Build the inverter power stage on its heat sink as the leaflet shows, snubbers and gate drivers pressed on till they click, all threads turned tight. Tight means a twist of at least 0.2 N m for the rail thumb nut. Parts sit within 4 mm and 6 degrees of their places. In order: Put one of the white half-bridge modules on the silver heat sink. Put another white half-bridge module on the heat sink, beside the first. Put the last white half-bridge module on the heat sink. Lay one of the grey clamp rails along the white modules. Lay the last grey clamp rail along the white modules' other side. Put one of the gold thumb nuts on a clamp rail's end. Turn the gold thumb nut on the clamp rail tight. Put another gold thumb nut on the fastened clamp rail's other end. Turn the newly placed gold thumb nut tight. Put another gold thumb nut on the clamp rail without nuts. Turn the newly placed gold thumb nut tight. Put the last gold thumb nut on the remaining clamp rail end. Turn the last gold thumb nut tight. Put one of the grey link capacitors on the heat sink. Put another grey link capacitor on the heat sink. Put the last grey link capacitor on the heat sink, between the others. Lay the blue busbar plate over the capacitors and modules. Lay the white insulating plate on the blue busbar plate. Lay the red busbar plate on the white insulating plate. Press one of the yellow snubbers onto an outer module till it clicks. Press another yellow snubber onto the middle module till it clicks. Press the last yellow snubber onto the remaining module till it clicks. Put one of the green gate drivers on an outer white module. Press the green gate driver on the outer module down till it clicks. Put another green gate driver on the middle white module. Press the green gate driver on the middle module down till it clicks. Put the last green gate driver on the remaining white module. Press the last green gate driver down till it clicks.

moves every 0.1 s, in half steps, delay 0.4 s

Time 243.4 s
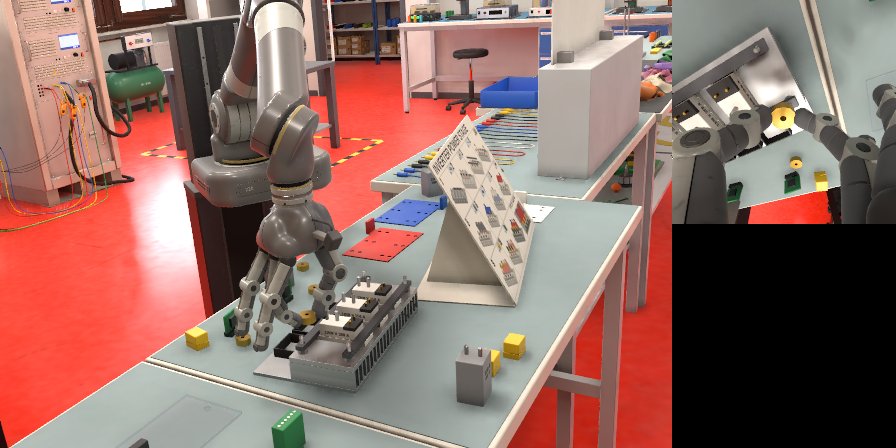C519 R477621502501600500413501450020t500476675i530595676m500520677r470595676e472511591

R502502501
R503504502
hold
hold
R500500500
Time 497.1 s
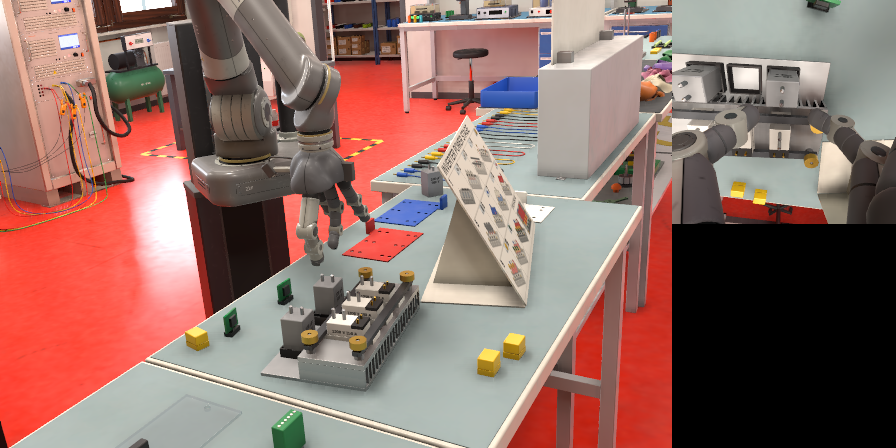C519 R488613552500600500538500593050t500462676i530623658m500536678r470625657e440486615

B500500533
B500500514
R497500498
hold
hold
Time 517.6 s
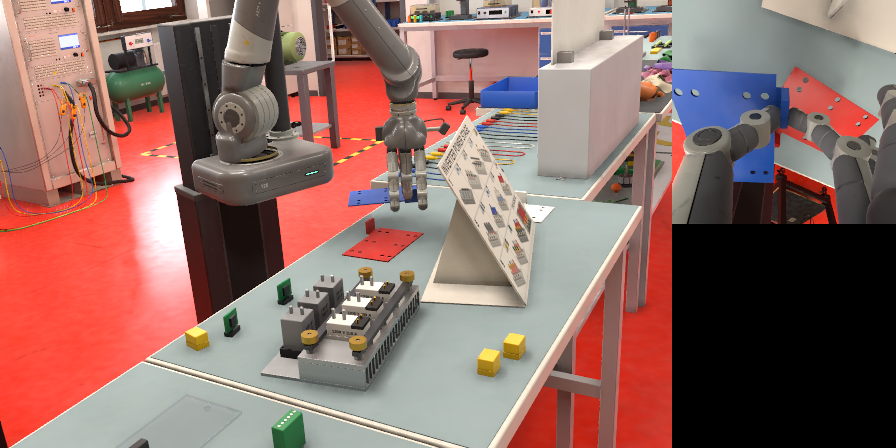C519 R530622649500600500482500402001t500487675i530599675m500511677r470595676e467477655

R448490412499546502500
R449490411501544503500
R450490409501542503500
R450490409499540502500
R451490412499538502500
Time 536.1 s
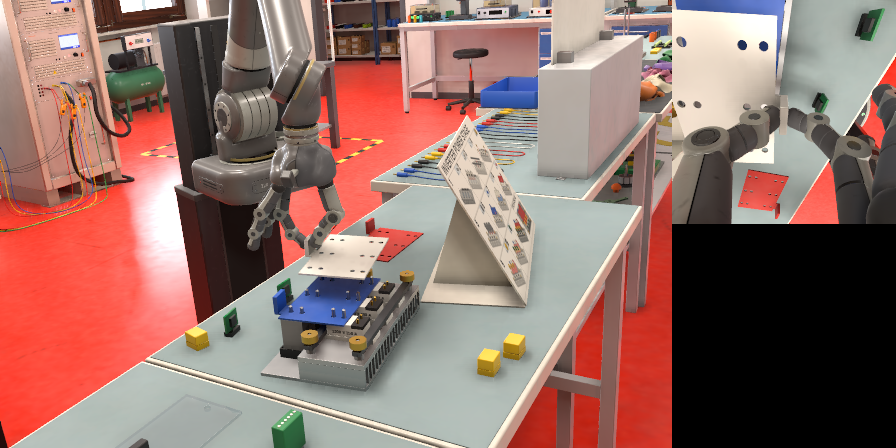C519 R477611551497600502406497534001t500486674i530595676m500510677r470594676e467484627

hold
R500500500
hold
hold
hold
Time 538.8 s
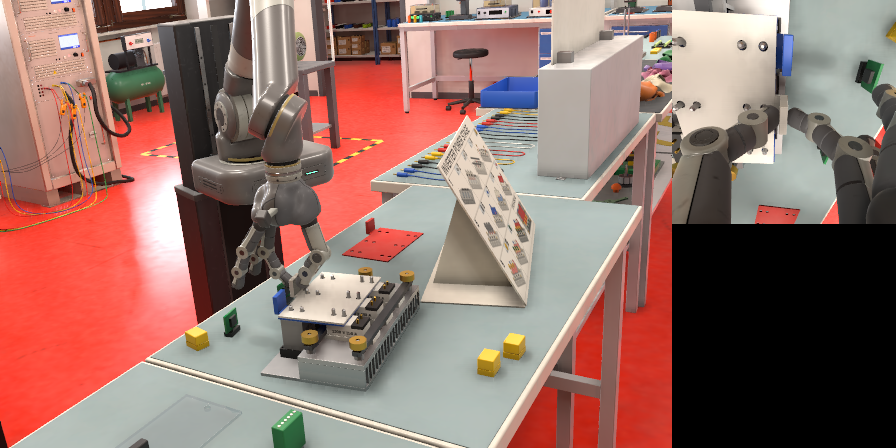C519 R473622539499600499408500539006t500484675i530595676m500513677r470594676e470490616

hold
R500498500t500498500
R501488498
R501470498
R500452500t500501500i500506497m500502500r500506498e483484522
R499438502
R500438500t500500501i500515492m500502500r500515492
R502448501t500499501i500516490m500502500r500516490
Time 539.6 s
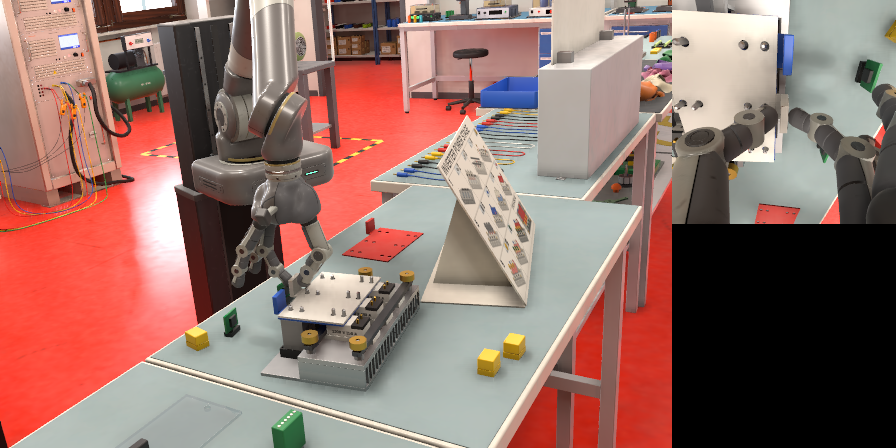C519 R473619539499600499408500539010t500481674i530595676m500514677r470594676e469489617

R500466500t500498501i500516489m500502501r500518487
R498486499i500514490r500514490
Rr500509493
Ri500506495r500505496
hold
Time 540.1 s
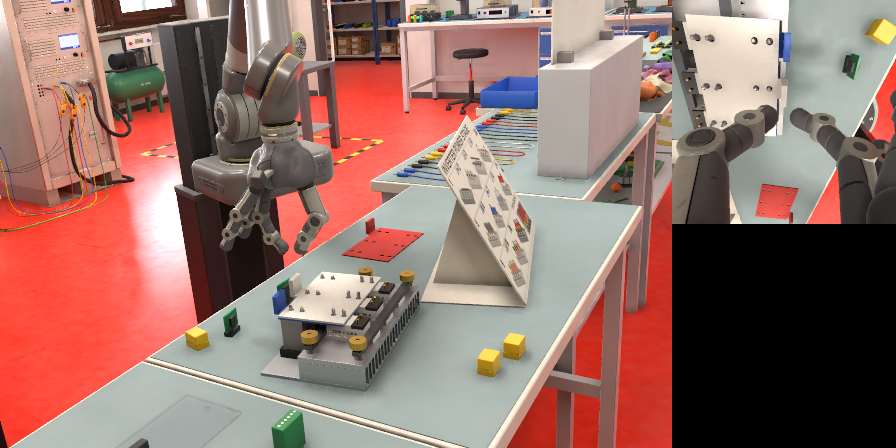C519 R473604539499600499408500539012t500481675i530613666m500517678r470614665e465484624

Ri500502498
R500498500r500501499
R500490500e500490500
R500474500e500474500
R500460500e500462500
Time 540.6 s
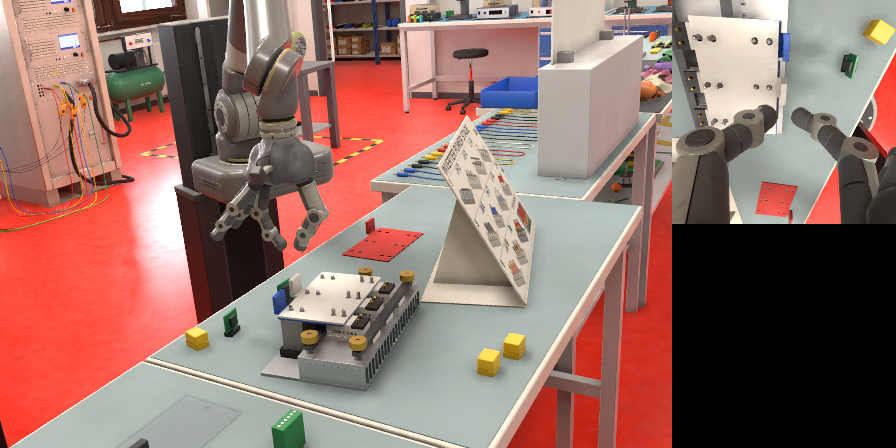C519 R473604539499600499408500539014t500480675i530624658m500518678r470624658e465484624

R500452500e499458502
R500452500e498458503
R500460500e500460500
R500474500e503464495
R500490500e503480495
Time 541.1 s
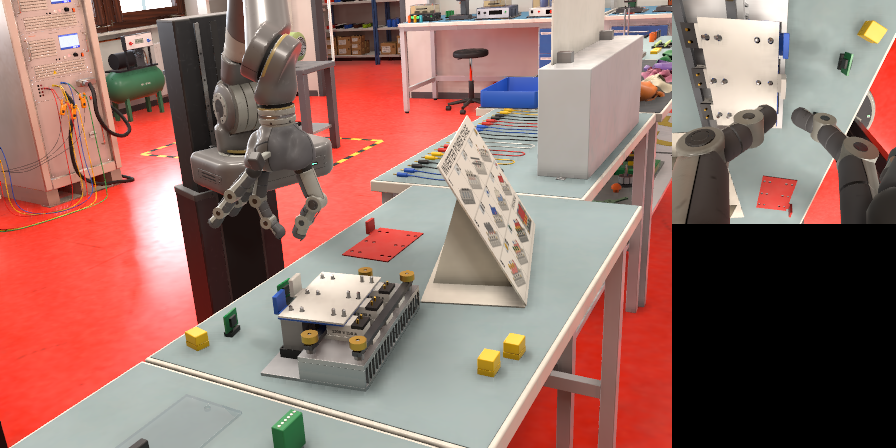C519 R473596539499600499408500539014t500480675i530624657m500518678r470624657e465477624

hold
hold
hold
hold
R500502500
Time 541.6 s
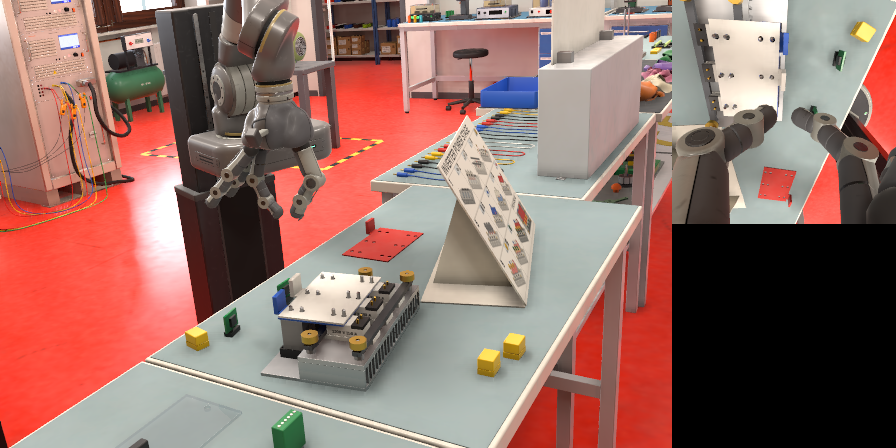C519 R473590539499600500408499539014t500480675i530624657m500518678r470624657e465470624

R500512500e500514500
R500528500e500532500
R500542500e500542500
R500548500e501544498
R500548500e501544498
R500540500e499542502
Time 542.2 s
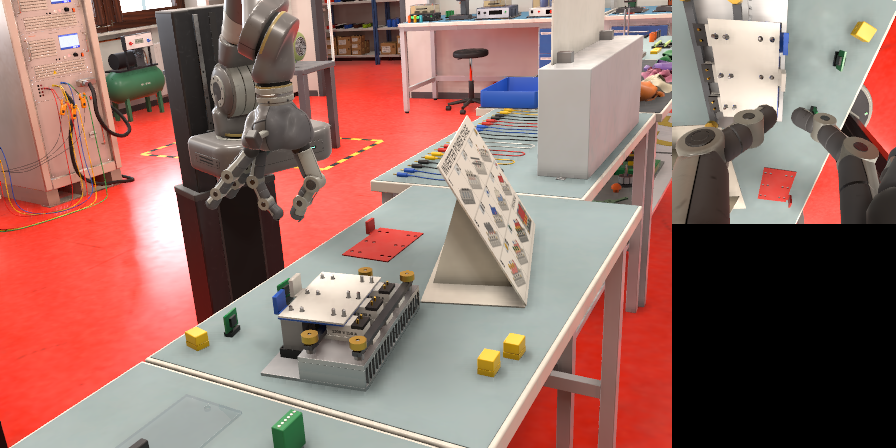C519 R473592539499600499408500539014t500480675i530624657m500518678r470624657e465473624

R500524500e497532505
R500508500
hold
hold
hold
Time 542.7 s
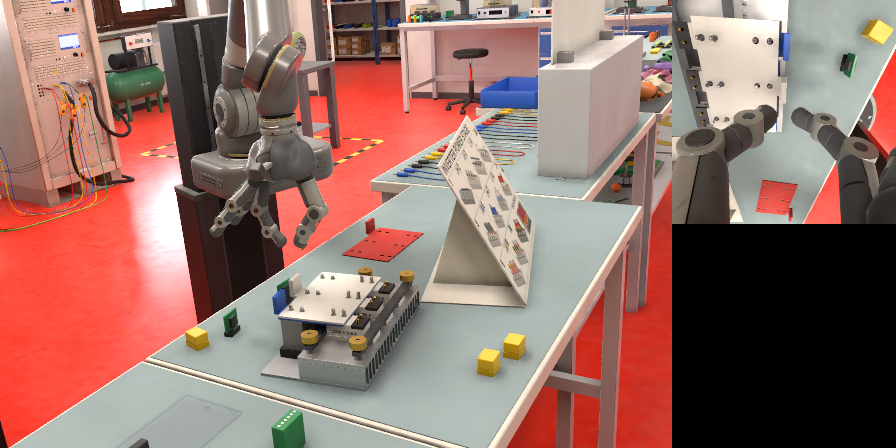C519 R473604539499600500408499539014t500480675i530624657m500518678r470624657e465485624

hold
R500498500
R500488500e500488500
R500470500e500470500
R500456500e499458502
R500452500e499456502
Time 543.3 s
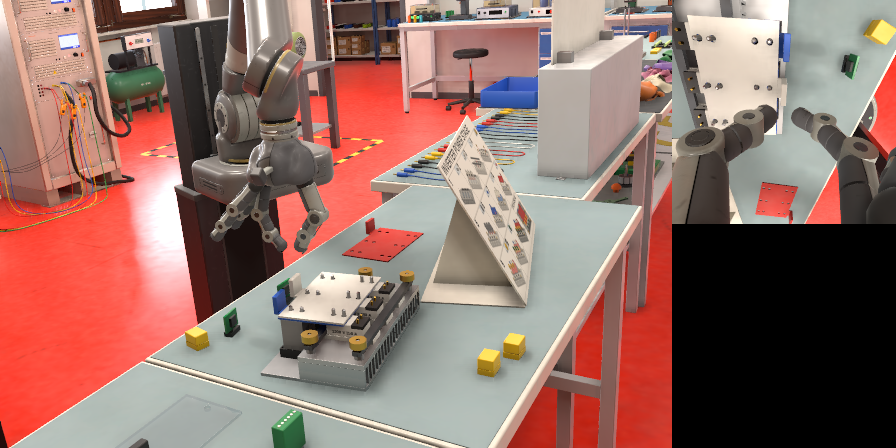C519 R473605539499600499408500539014t500480675i530624657m500518678r470624657e465485624

R500454500e499458502
R500460500e500460500
R500474500e503466495
R500490500
hold
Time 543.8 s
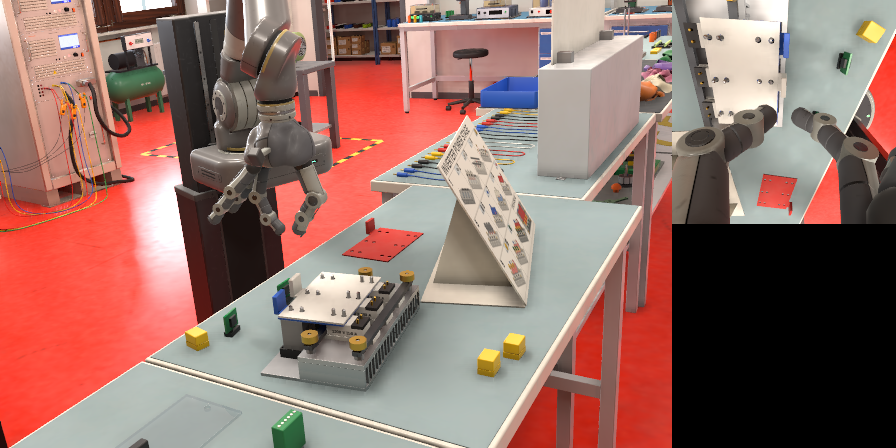C519 R473594539499600499408500539014t500480675i530624657m500518678r470624657e465474625

hold
hold
hold
R513488521503484499500t500498501m500502500
R529476543506466499500
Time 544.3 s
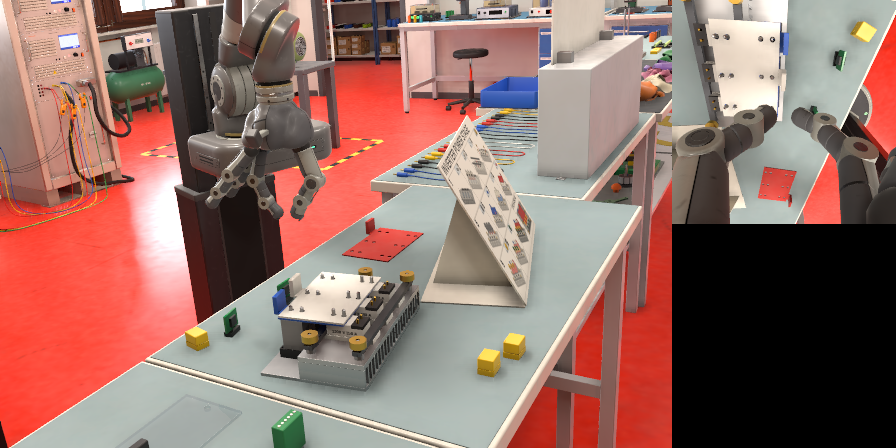C519 R473590539499600500408499539014t500480675i530624657m500518678r470624657e465470624

R543480572507444500500t500498500
R555494594510426499500
R558504607513418499500
R558510611513416502500
R554516613514414504500
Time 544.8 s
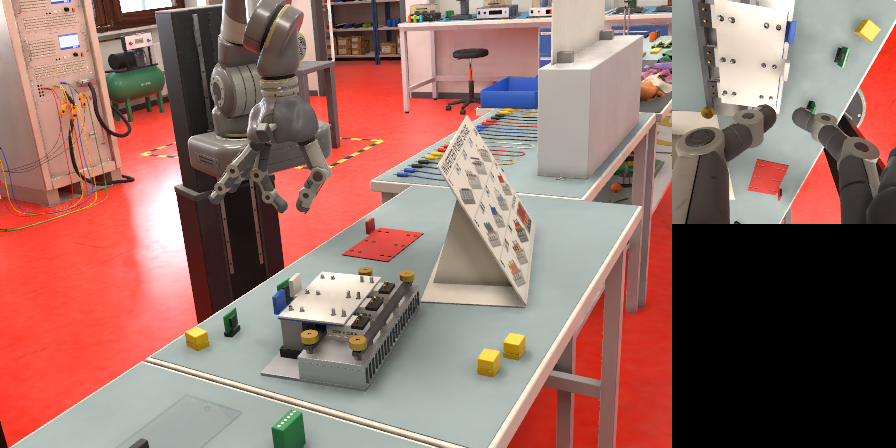C519 R477587546500600502402499522017t500479676i530624657m500519678r470624657e463467630

R552520617514414507500
R548524619512416508500
R543526618511416509500
R539530618508416510500
R537534621507416512500
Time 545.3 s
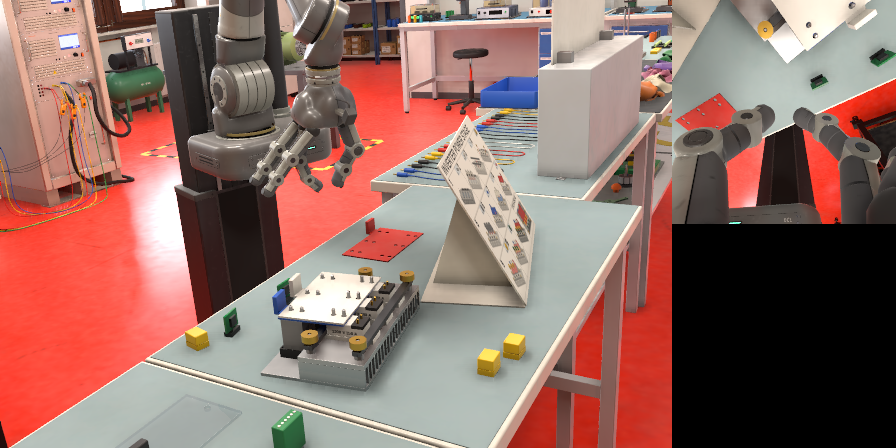C519 R493589577492599510418499443018t500478676i530624657m500520678r470625657e461463642

R531538622504416512500
R530542621502418511500
R525546620501420510500
R519552619499422512500
R513558617498424511500
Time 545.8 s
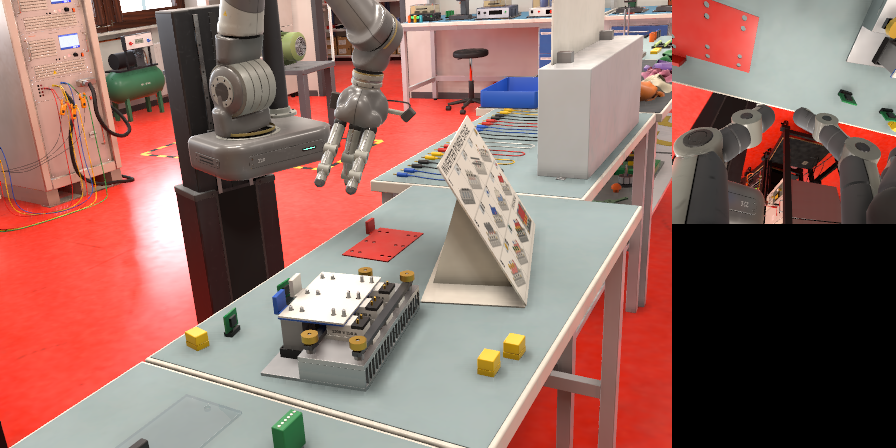C519 R504598610474597502487499401018t500478676i530624657m500520678r470625657e463463650

R512566612497428508500
R506578598497438505500
R502584583496448502500
R499578555499466502500
R498562528500484500500
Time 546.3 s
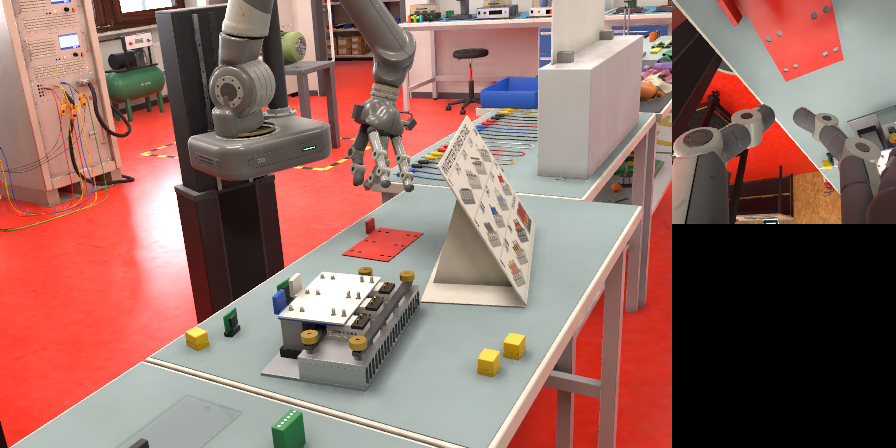C519 R509612643471593477561500421018t500478676i530624657m500520678r470625657e478466656

R500534507501494498500
hold
R498500499
hold
R501502498m500498500
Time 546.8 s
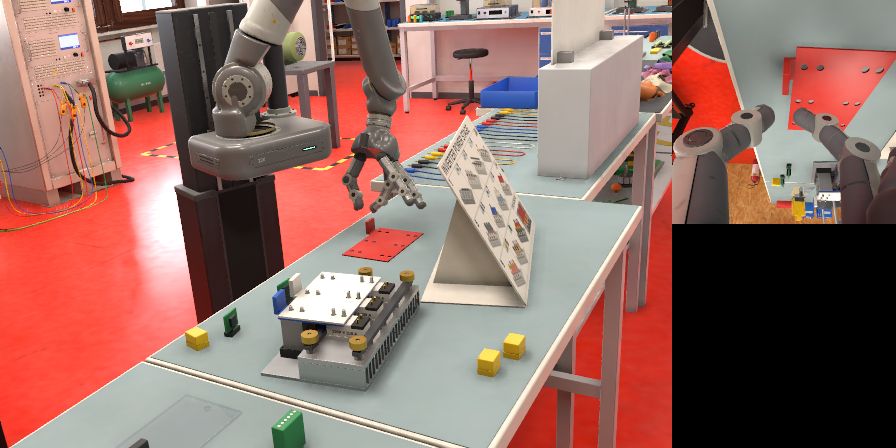C519 R510632659478591465585500447018t500478676i530624657m500520678r470625657e499476663

R501518498500502500500t500503499i500499501m500494498r500498502
R501536496t500501500i500501500m500499500r500500499
R502540497r500500499
R500532500r500501499
R497518501
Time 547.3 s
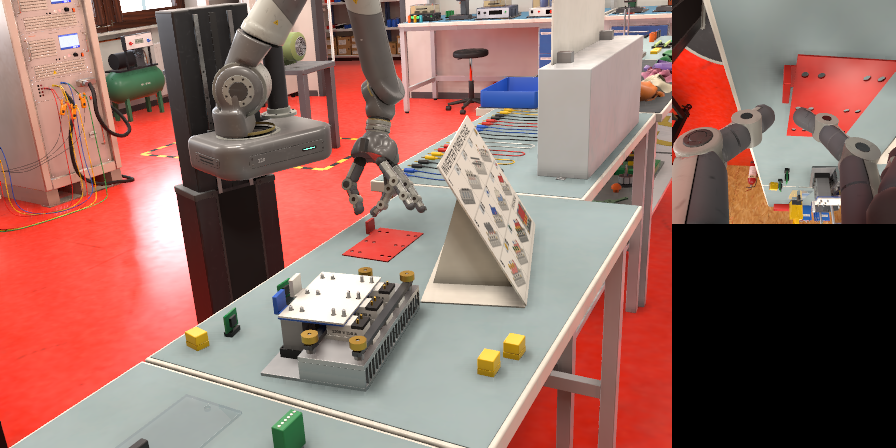C519 R510633659479591466585500447017t500478676i530624657m500519678r470625657e501478663

hold
hold
Rt500504500m500496500
Rm500495500
Rt500505500m500495500
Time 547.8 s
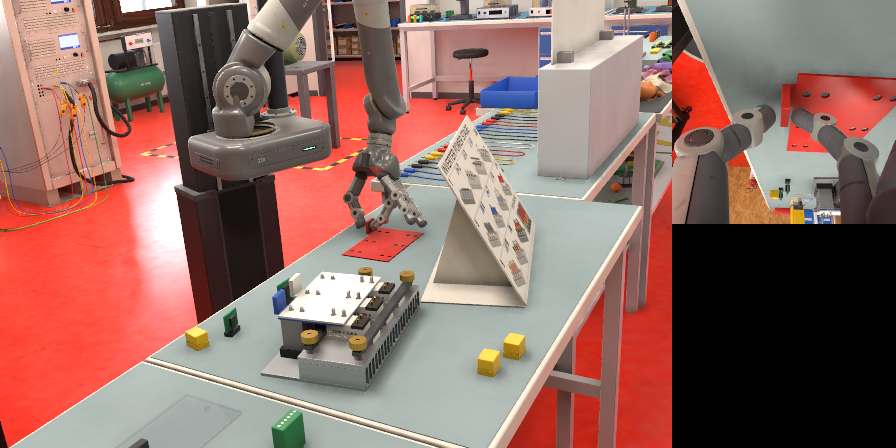C519 R510641659478591466584500447016t500479676i530624658m500518678r470625657e507483665

Rt500505500m500494500
Rt500505500m500498500
R500500500t500500501m500498499
Rt500511495i500499501m500481491r500497503
Rt500523488i500496504m500463479r500493506
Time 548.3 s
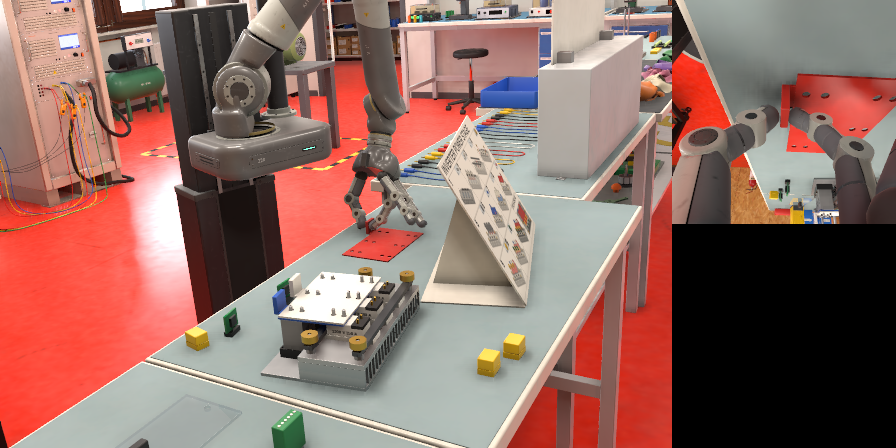C519 R510641659478591466585500447006t500484676i530624658m500513679r470625657e507483665

Rt500531481i500492507m500454468r500493506
Ri500491507r500492506
Rt500530482i500492506m500454468r500492506
Rt500530483i500492506m500454469r500492506
Ri500492505r500492505
R500496500r500492505
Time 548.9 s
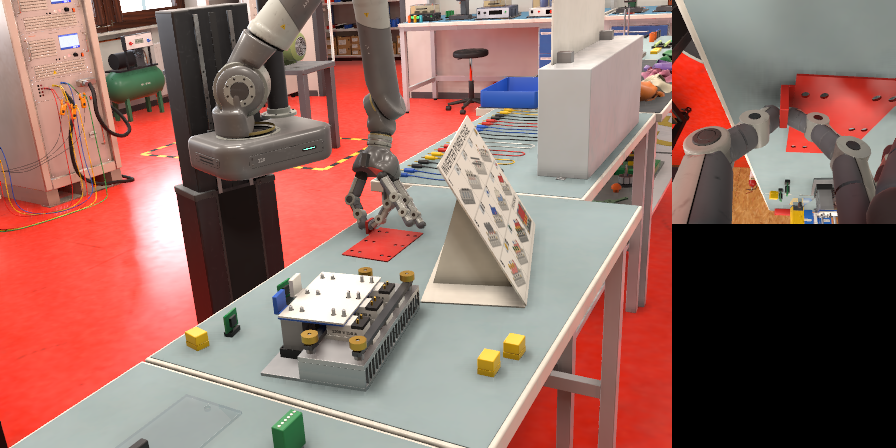C519 R510641659478591466585500447001t500487675i530618663m500511677r470618663e507483665

R501482498r500492505
R503466492i500495503r500492504
R508454474i500494503r500495503
R515446452498498499500i500494503m500454468r500496502
R518448430i500496502r500497501
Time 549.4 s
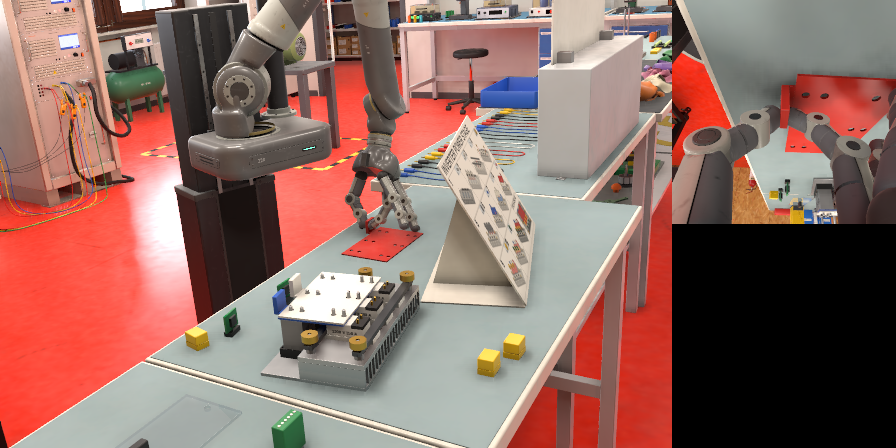C519 R510641659478591466585500447001t500487675i530606671m500511677r470606671e506481664

R518452416498498499500i500496502m500453467r500498501
R516456407497496501500r500498501
R513462405496496499500i500497501r500497501
R504466404497496498500
R498468402497496498500
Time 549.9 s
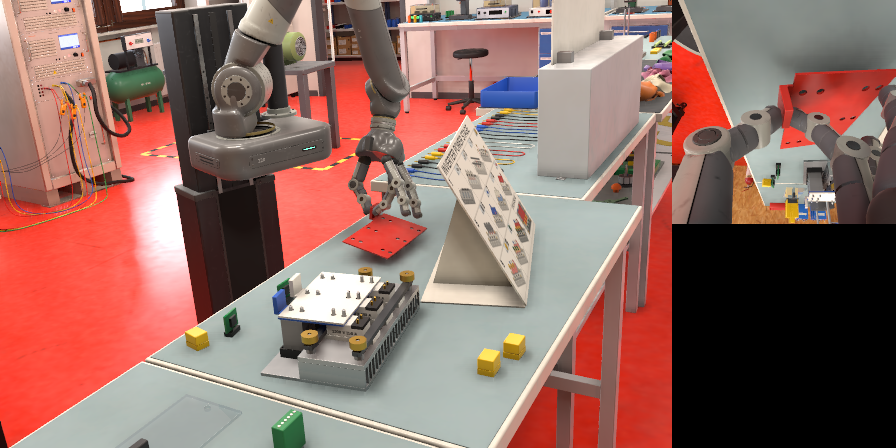C519 R513629648479592465585499448000t500488674i530599674m500511678r470598675e494473658

R492472401495496497500
R489474401494496498500
R482476401496496499500
R476478402497496498500
R468480404495496497500
